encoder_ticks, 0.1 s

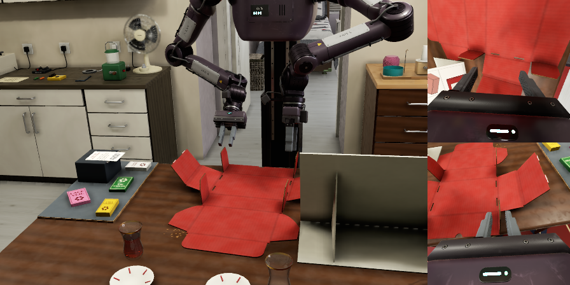R joints -12 38 -73 110 63 -30 22, 316 -120 92, 79 3 -61, 3 -100 0, 26. L joints 66 40 -100 108 -61 -43 61, 429 127 136, 34 1 -94, -94 -2 -34, 84. Torso joints 850. Base. Camera 1732 338 658, -88 -31 -35, -32 95 -5
1912,2486,1219,3302,2761,1709,2297,26,2801,2505,914,3278,1357,1562,2738,84,850,0,0,2048

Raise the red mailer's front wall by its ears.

1938,2466,1240,3252,2711,1699,2336,26,2801,2505,914,3278,1357,1562,2739,84,850,0,0,2048
